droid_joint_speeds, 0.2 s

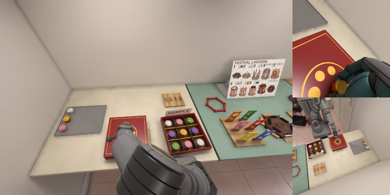R joints -106 28 -57 134 -26 9 82, 341 242 80, -4 3 -100, 100 -1 -4, 16, tips 13 24 104, 20 53 105, 6 52 105. Torso joints 580. Base. Head -5 48. Camera 18 153 731, 67 -6 -74, -8 -100 0

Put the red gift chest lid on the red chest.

[0.04, 0.08, 0.06, 0.00, 0.03, -0.07, 0.02, 0.98, 0.000, 0.000, 0.000, 0.000, 0.000, 0.000, 0.000, 0.000, 0.000, 0.000, 0.000, 0.000, 0.00, 0.00, 0.00]
